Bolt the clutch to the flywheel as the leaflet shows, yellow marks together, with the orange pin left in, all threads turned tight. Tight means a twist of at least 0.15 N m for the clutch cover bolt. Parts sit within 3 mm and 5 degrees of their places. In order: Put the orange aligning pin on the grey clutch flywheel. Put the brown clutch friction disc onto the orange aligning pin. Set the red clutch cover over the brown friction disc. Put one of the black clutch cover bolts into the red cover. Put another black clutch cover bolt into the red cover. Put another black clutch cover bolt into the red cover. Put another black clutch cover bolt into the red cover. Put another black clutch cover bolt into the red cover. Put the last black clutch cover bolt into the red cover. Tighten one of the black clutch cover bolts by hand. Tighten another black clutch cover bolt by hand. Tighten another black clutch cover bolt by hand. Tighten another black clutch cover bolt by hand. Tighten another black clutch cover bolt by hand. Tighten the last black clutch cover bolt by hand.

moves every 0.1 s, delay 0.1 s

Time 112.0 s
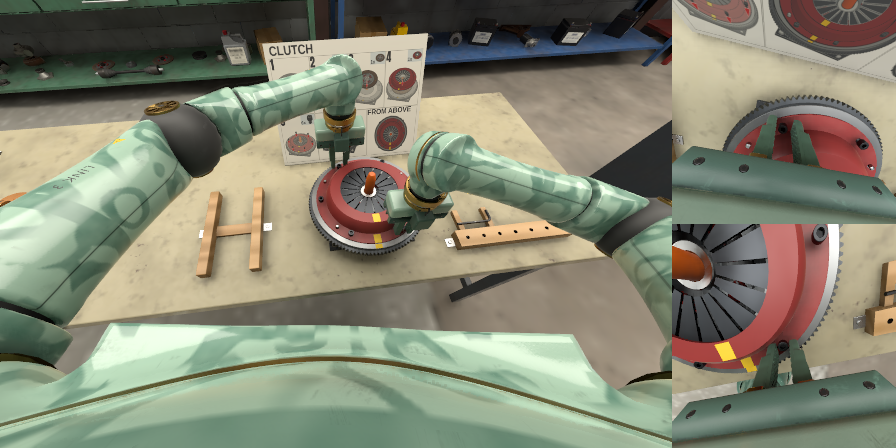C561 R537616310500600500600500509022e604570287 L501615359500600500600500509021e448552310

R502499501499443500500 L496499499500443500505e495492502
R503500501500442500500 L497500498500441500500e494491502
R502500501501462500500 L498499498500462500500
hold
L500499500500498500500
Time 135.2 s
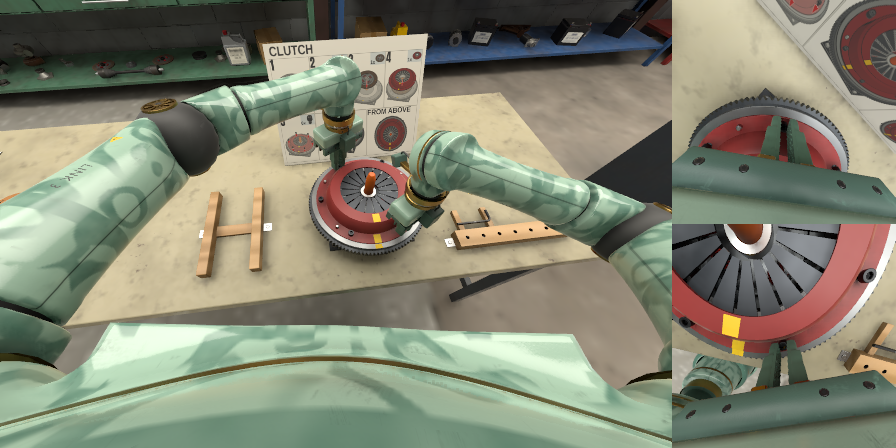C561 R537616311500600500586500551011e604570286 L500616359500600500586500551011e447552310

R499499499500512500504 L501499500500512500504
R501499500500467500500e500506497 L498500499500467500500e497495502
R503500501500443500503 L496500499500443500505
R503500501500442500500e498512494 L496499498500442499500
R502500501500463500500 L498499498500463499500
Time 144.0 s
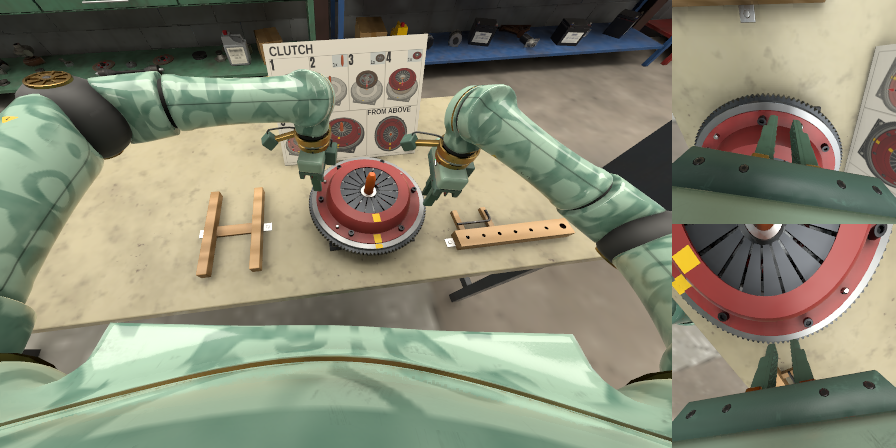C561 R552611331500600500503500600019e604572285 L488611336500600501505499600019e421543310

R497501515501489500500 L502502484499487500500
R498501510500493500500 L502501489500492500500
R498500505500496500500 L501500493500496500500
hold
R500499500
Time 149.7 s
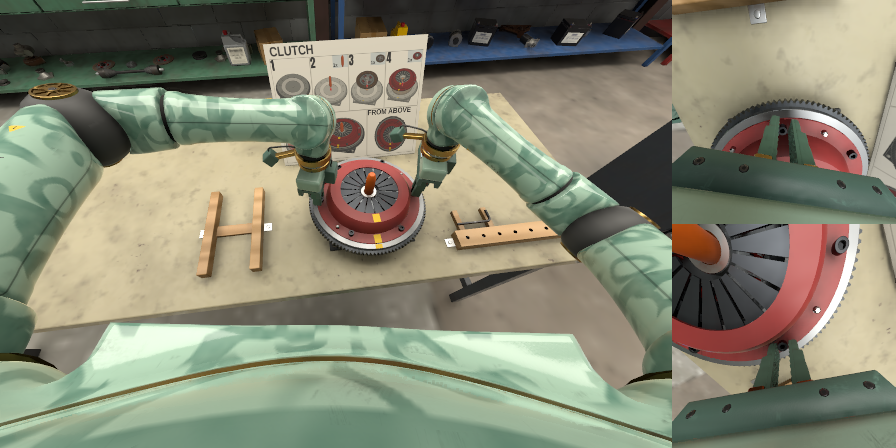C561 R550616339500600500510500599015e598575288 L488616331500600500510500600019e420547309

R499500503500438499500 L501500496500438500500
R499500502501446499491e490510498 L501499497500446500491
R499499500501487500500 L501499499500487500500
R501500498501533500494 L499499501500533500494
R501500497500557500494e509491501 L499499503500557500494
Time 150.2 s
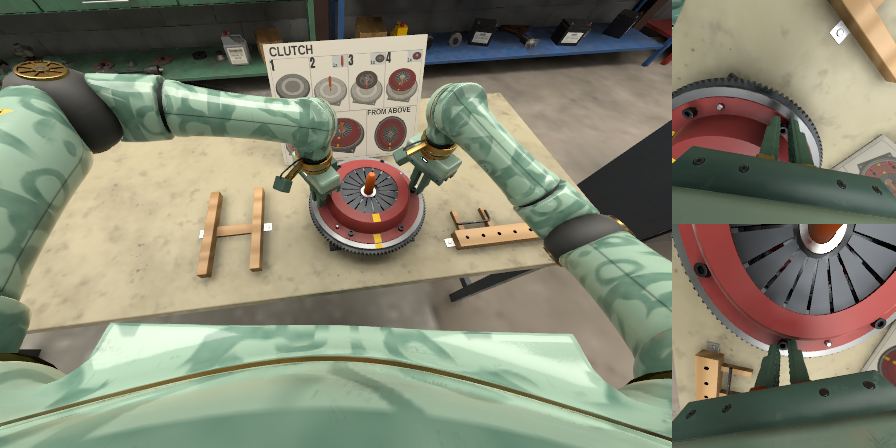C561 R549616340500600500447500585013e594579287 L488616330499600500447500585012e421542310

R500500496500562501494 L499499503500562500494
R499500496500563501500 L500499504500562500500
R499499497500554500510e506492502 L500499503500554500510
R500499499500512500503 L500499501500513499503
R500499502500467500507 L499499498500467500500
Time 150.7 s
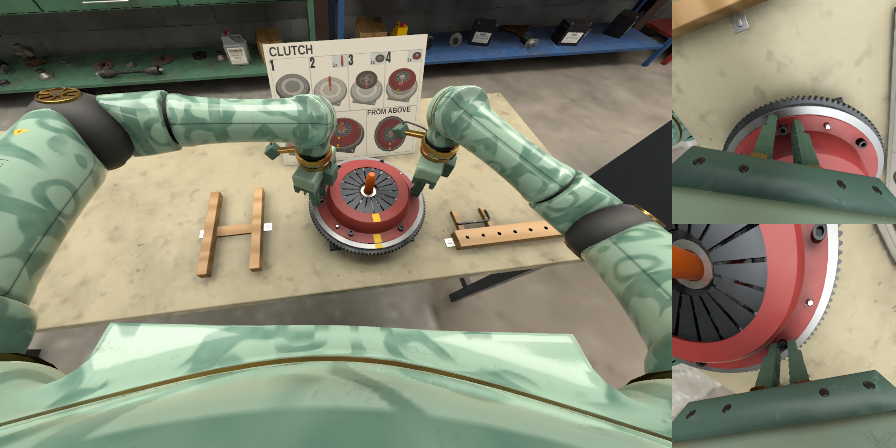C561 R550616338501600501542499591022e599574288 L488616332500600500543500590018e420548309

R500500503500443500500e492510499 L500499496500443500505
R500500503500438500500 L501500496500438500503
R499500503500438499500e489511499 L501500496500438500500
R498499502500446499491 L501499497500446500492
R499499500500488500500 L500499499500488500500
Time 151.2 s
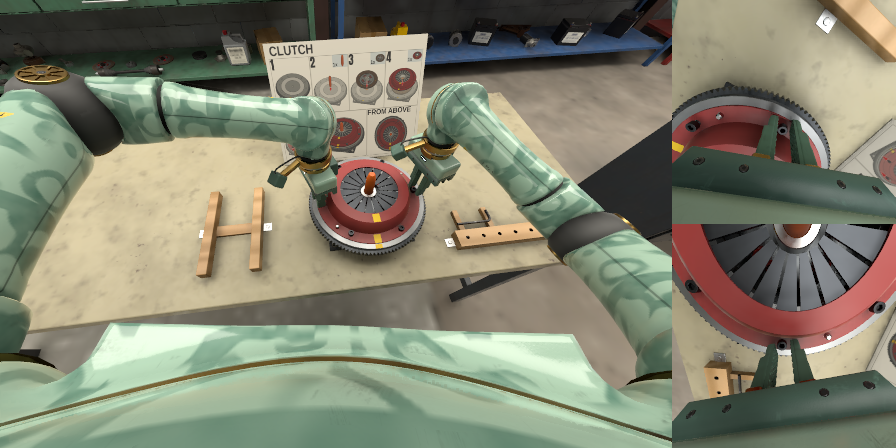C561 R549616340500600500446500584019e595578287 L488616330500600500447500584013e421543310

R501500498500534500486e505495500 L499499501500533500494
R501500497501558500500 L499499503500557500494
R501500497501563500500 L499499503500562500494
R500500496500563501500e509491501 L500499504500562500500
R499500497500554501510e506494501 L500499503500554500510
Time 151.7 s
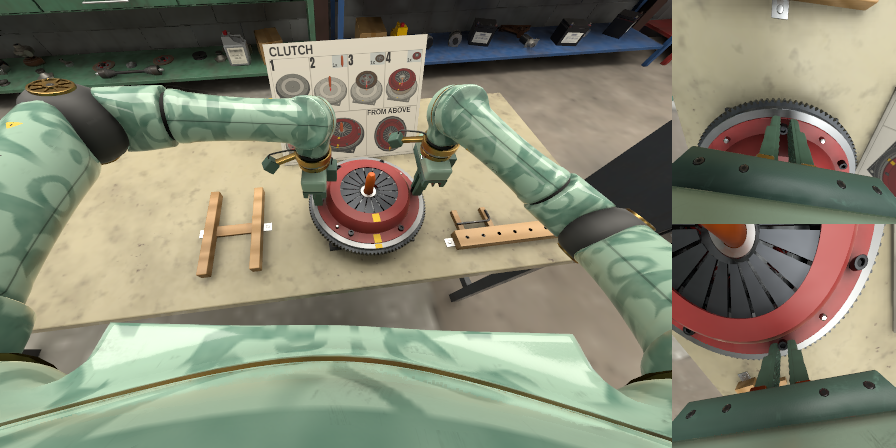C561 R550616339500600501521499598012e598575288 L488616331500600499522501598012e420547309

R500500499500513500503 L500499501501512500503
R500500502500467500506 L499500498501467500497
R500499503499442499500e491510499 L500500496500443500500
R500499503500438499500 L500500496499438500503
R499499503500438500500 L501499496500437500500
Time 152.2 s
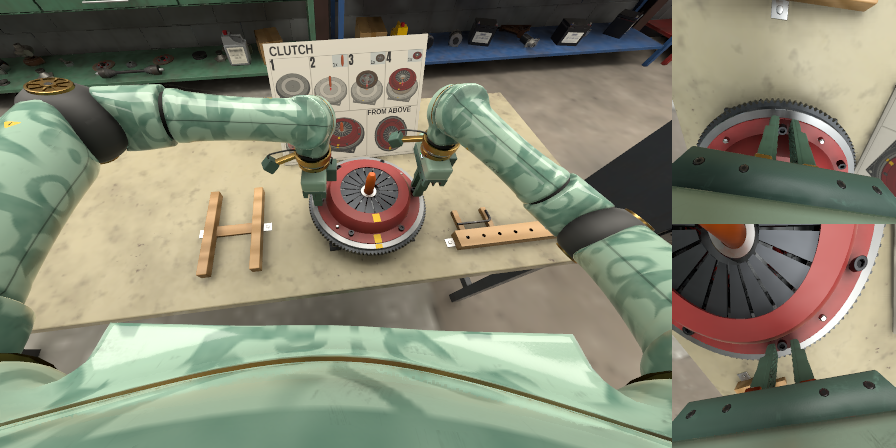C561 R550616339500600500487500599020e597576288 L488616331500600500488500599015e420546310

R499500502500446500490 L501499496500446500495
R499500500500487500500e497503499 L501499499500488500500
R501500498501533500482 L499500501500533500494
R501500497500558500500e508492500 L499500503500557500494
R500500496500563500500 L499500503500563500494
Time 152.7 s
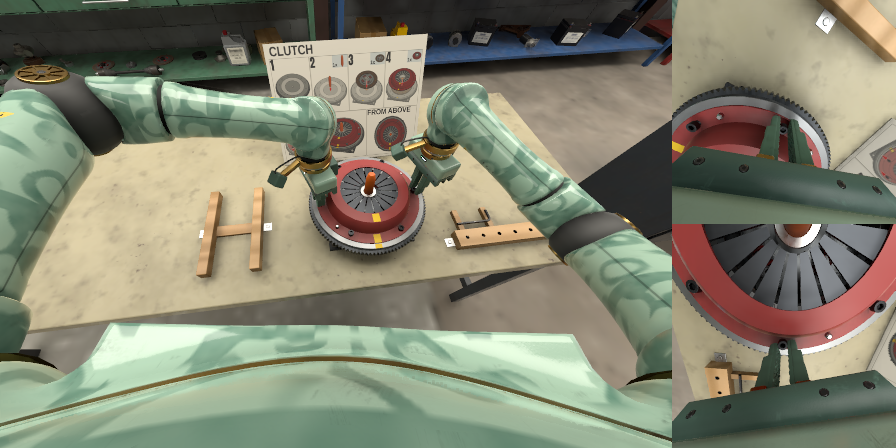C561 R550616340500600500477500597012e597577288 L488616331500600500477500597012e420544310

R499500496500563500500 L500500504500563500500
R499500497500555500510e507492502 L500500503500554500510
R499500499500512500503 L500500501500512500503
R500499502500466500500 L500500499500467500500
R500499503500443500500e492510498 L500499496500443500500
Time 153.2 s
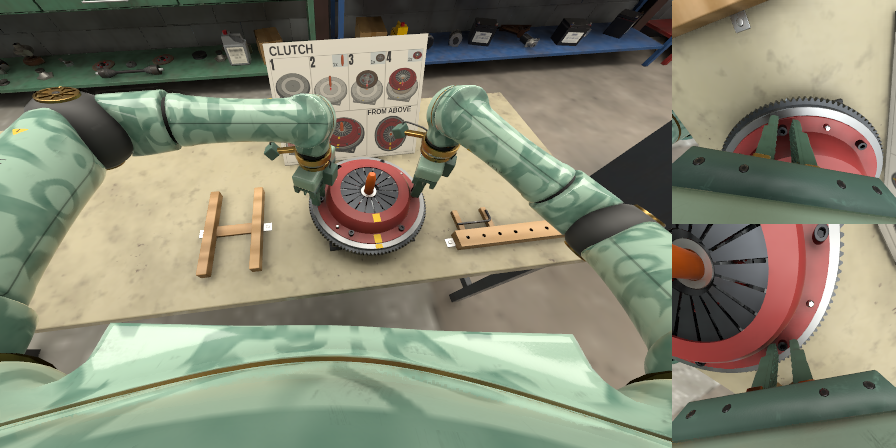C561 R550616338501600500530500595015e599574288 L488616331500600500531500595015e420548309

R500500503500442500504 L500499496500442500504
R500500502500463500500 L500499497500463500500
L500499499500485500500
hold
hold
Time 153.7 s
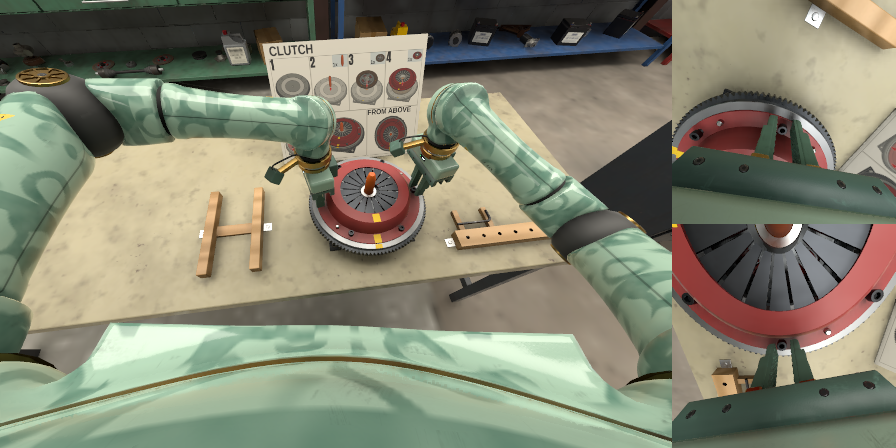C561 R549616340500600500466500594019e596578287 L488616330500600500466500594020e420543310

R500499499500500500500 L500500499
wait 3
R499500501500475499500 L501499499500475500500
R499500502501458499491e491509499 L502499498500459500490
R500500500500488500500 L500500499500489500500
R501499498500533501487 L499500501500533500494
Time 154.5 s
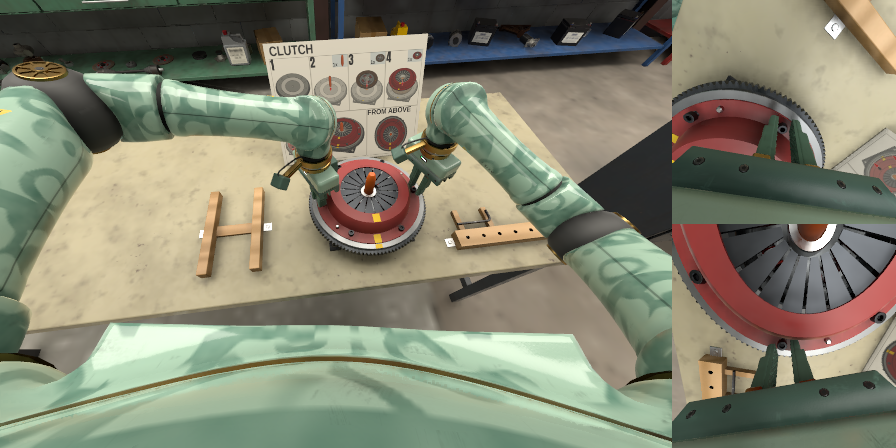C561 R549616340501600500439500580013e595579287 L488616330500600500440500580012e421541310

R501500497500558500500e509491500 L498500502500557500494
R500499497500563500500 L499500503500562500494
R500499496500563500500 L499500504500562500500
R499499497500554500510e507493501 L500500503501553500510
R500499499500513500503 L499500501501512500503
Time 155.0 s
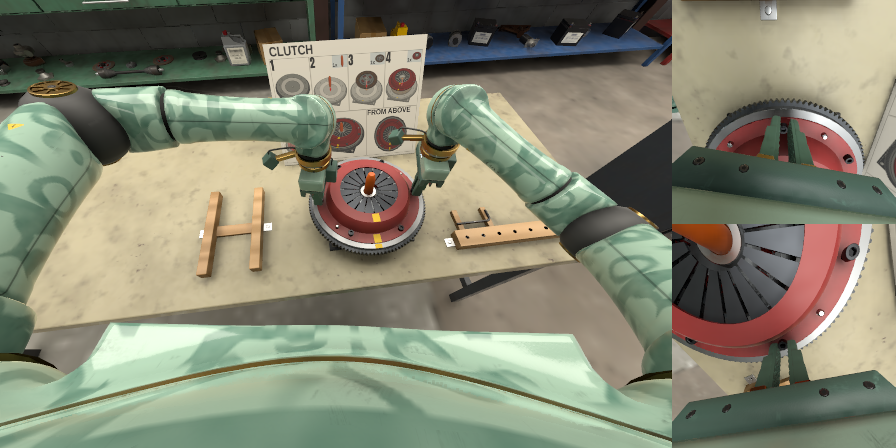C561 R550616339500600500532500595012e599574288 L488616331500600499532501595012e420548309

R500499502500467500500 L499500499500467500503
R500500503500443500500 L500499497500443500500
R500500503500438500503e490511498 L501499495500438500500
R499500503500438499500 L501499496500438500500
R498500502501446499492 L501500497500447500490
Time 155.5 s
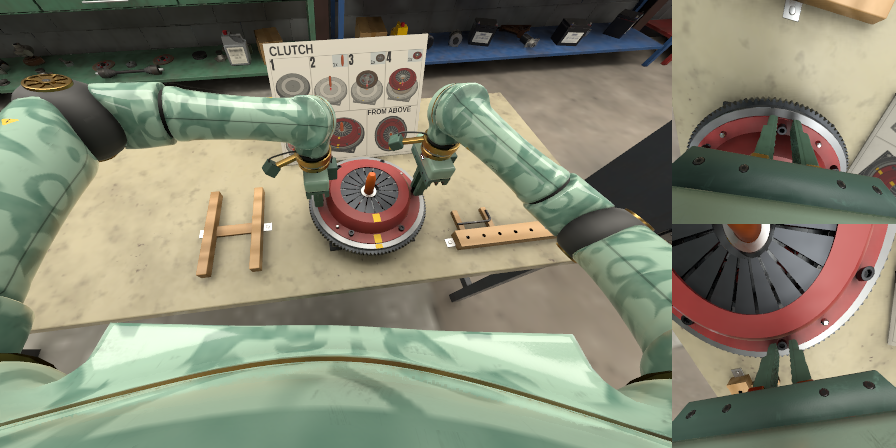C561 R550616340500600500476500597018e597577288 L488616331500600500476500597020e420544310

R499500500501488500500e498503499 L500500499500488500500
R501500498500533500484 L499500501500533500488
R501500497500557500500e508492501 L499500503500557500500
R500500496500563500500 L499500503500562500500
R500500496500564501500 L500500504500563500500
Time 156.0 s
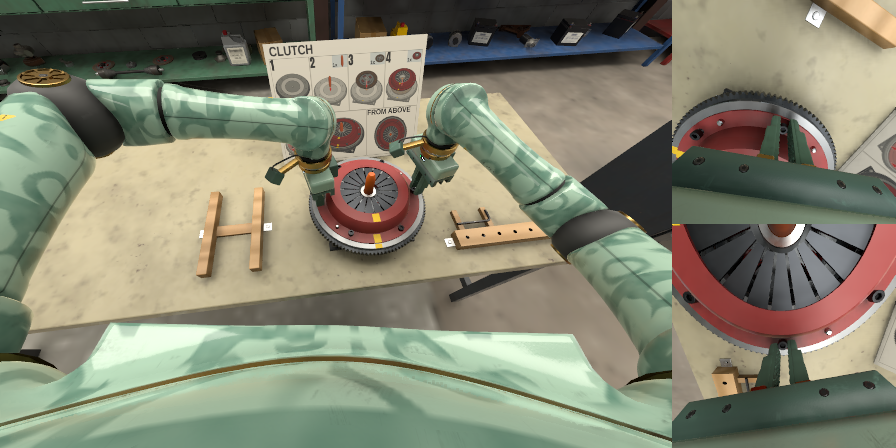C561 R550616340500600500476500597012e597577288 L488616331500600500477500597012e420544310

R499500497500554501510e507492501 L500500503500554500510
R500500499500512500503 L500500501500512500503
R500499502500467500497 L499500498500467500500
R500499503500443500500e491510498 L500499496501443500505
R500499503500438499500 L500499496500438500503
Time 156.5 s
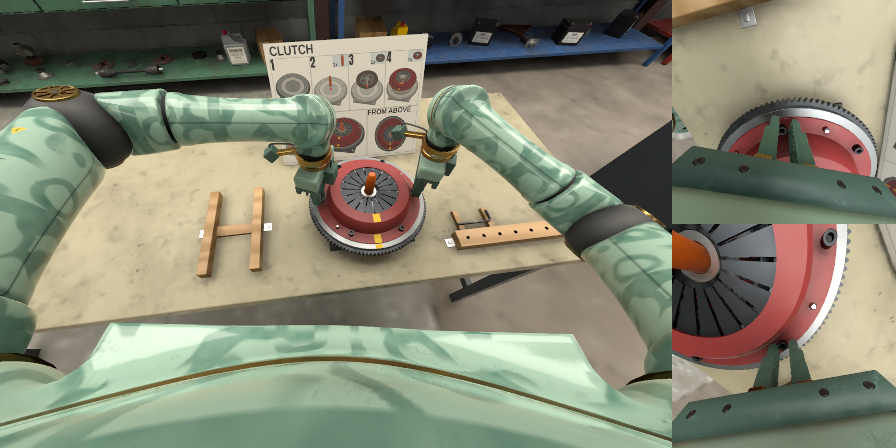C561 R550616339500600500510500599019e598576288 L488616331500600500510500599015e420546309

R499499503500438499500 L501499496500438500500
R498500502500446499491e491510499 L502499497500446500492
R500500500500488500500 L501499499500488500500
R501500498501533500487 L499499502500533500494
R501500497501558500500e509492500 L499499503500558500494
